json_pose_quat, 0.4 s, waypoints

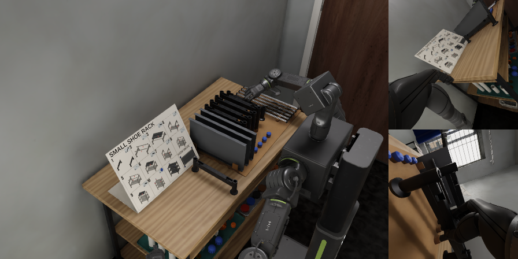R 545 -381 107, 50 38 -78, 0 90 43, 17, tips 13 26 105, 18 54 105, 3 56 107, -8 34 55, -17 33 50. L 336 593 73, 26 -14 -96, -69 66 -29, 81, tips 12 10 103, 20 -89 104, 5 -89 105, -9 -34 55, -18 -33 50. Base. Camera -209 1128 1407, 44 -60 -67, -81 -59 0
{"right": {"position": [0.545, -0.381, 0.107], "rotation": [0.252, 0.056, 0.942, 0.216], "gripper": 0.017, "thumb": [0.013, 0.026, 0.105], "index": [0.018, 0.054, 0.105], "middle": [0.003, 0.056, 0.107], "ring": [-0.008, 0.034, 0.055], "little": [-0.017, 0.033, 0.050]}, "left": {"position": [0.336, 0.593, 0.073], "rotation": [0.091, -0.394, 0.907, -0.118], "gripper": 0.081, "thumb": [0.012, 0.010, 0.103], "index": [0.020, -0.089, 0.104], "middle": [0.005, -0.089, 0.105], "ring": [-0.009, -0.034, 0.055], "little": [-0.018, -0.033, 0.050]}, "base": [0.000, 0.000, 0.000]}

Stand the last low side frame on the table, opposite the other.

{"right": {"position": [0.542, -0.362, 0.248], "rotation": [0.251, 0.054, 0.944, 0.208], "gripper": 0.002, "thumb": [0.014, 0.042, 0.099], "index": [0.017, 0.044, 0.102], "middle": [0.003, 0.049, 0.104], "ring": [-0.009, 0.034, 0.055], "little": [-0.018, 0.033, 0.050]}, "left": {"position": [0.357, 0.501, 0.136], "rotation": [0.129, -0.364, 0.882, -0.270], "thumb": [0.012, 0.011, 0.103], "index": [0.021, -0.089, 0.104], "middle": [0.005, -0.090, 0.105]}}
